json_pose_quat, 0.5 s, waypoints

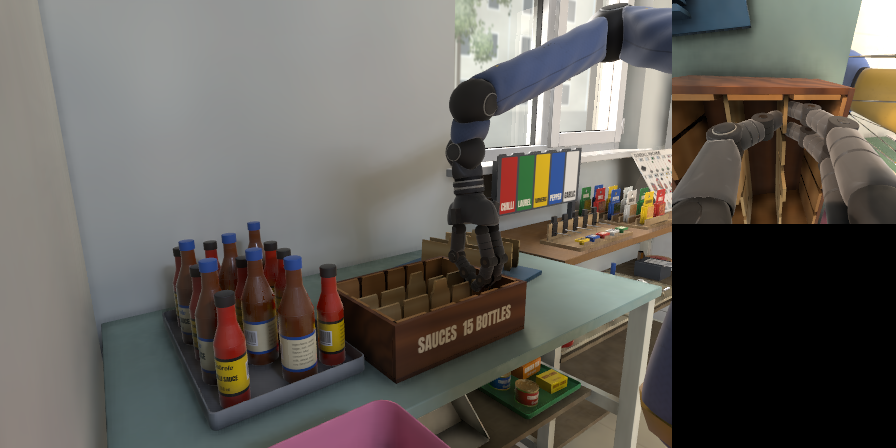R 559 -17 91, -15 -1 -99, -99 -8 15, 0, tips 0 -11 176, 15 10 178, -15 10 178. Base. Camera -34 571 387, 89 -41 -21, -42 -90 -4
{"arm": {"position": [0.559, -0.017, 0.091], "rotation": [0.056, 0.732, -0.677, -0.053], "gripper": 0.000, "thumb": [0.000, -0.011, 0.176], "index": [0.015, 0.010, 0.178], "middle": [-0.015, 0.010, 0.178]}, "base": [0.000, 0.000, 0.000]}

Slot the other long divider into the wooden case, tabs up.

{"arm": {"position": [0.559, -0.017, 0.084], "rotation": [0.056, 0.731, -0.678, -0.054], "gripper": 0.005, "thumb": [0.000, -0.015, 0.176], "index": [0.015, 0.014, 0.178], "middle": [-0.015, 0.014, 0.178]}}
